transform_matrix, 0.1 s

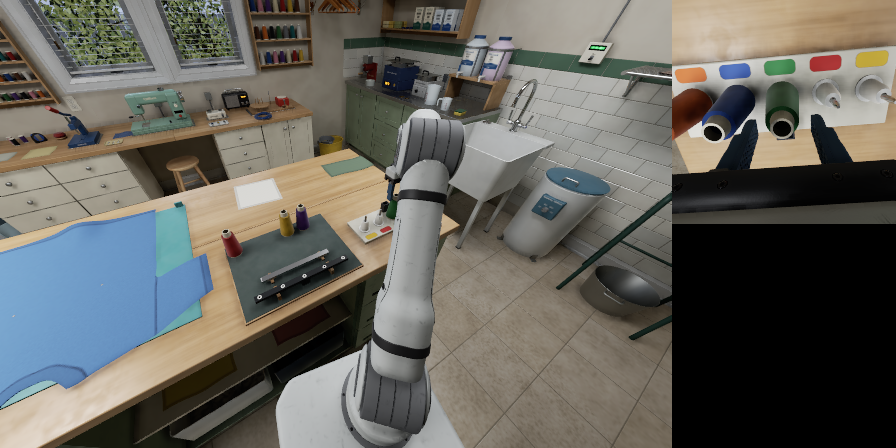R 583 -336 1030, 0 0 -100, -18 98 0, 55. Base. Camera 2 121 1532, 69 -25 -68, -34 -94 0
matrix: -0.983 -0.183 0.001 0.583 -0.183 0.983 0.005 -0.336 -0.002 0.005 -1.000 1.030; gripper: 0.055
base: 0.000 0.000 0.000

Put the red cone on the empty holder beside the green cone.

matrix: -0.983 -0.184 0.000 0.584 -0.184 0.983 0.006 -0.310 -0.001 0.006 -1.000 1.061
